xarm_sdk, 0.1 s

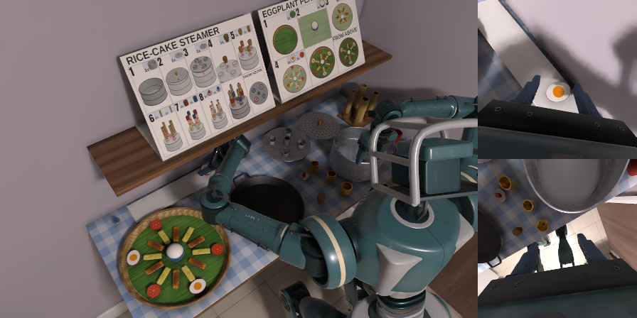R 335 -154 187, 0 0 -100, -4 -100 0, 76. L 621 361 54, 38 56 -74, 83 -56 0, 65. Base. Camera -276 567 1090, 63 -24 -74, -36 -93 0
right.set_servo_cartesian([334.8, -154.1, 187.3, 179.7, 0.2, -2.4])
right.set_gripper_position(587)
left.set_servo_cartesian([620.7, 361.3, 53.9, 179.9, -42.6, 55.8])
left.set_gripper_position(501)
base.move(0.0, 0.0, 0.0)

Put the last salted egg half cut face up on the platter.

right.set_servo_cartesian([334.7, -154.0, 187.4, 179.8, 0.2, -2.4])
left.set_servo_cartesian([625.8, 354.3, 51.9, 179.6, -43.0, 55.3])
base.move(0.1, 0.0, 0.0)
